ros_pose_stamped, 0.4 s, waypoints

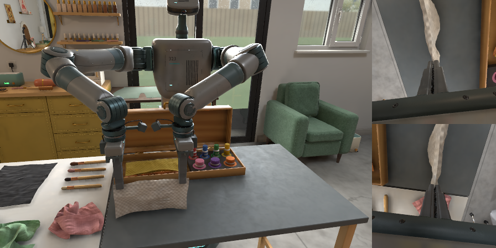R 666 -292 123, 0 0 -100, 100 1 0, 2. L 662 -83 123, 0 0 -100, -100 -1 0, 2. Base. Camera 1376 -188 600, -92 15 -36, 15 99 1
right_pose: {position: {x: 0.6658, y: -0.2918, z: 0.1229}, orientation: {x: 0.703, y: 0.712, z: 0.000, w: 0.000}}
right_gripper: {position: 0.0023}
left_pose: {position: {x: 0.6624, y: -0.0834, z: 0.1228}, orientation: {x: -0.710, y: 0.704, z: -0.001, w: 0.001}}
left_gripper: {position: 0.0024}
base: {forward: 0.0000, left: 0.0000, turn_left: 0.000}

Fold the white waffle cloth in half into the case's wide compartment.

right_pose: {position: {x: 0.6647, y: -0.2915, z: 0.1399}, orientation: {x: 0.703, y: 0.711, z: -0.004, w: -0.001}}
right_gripper: {position: 0.0000}
left_pose: {position: {x: 0.6607, y: -0.0832, z: 0.1396}, orientation: {x: -0.710, y: 0.704, z: -0.001, w: 0.000}}
left_gripper: {position: 0.0002}
